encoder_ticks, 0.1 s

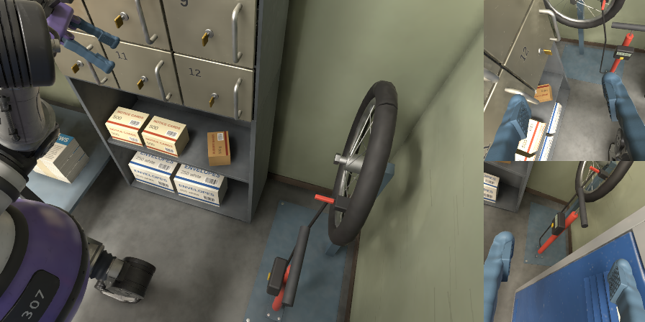R joints 25 17 -13 135 63 -93 149, 401 -71 892, 31 79 -53, 94 -19 28, 100. L joints 142 -9 45 140 60 100 -118, 131 473 1074, 66 28 -69, 44 -90 5, 78. Torso joints 79. Camera 590 16 1492, -18 54 -82, 95 32 0
2330,2236,1895,3581,2767,984,3743,100,3664,1941,2565,3638,2733,3183,708,78,79

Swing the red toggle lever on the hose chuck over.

2329,2236,1896,3581,2767,985,3743,100,3636,1925,2680,3635,2823,3205,688,72,79
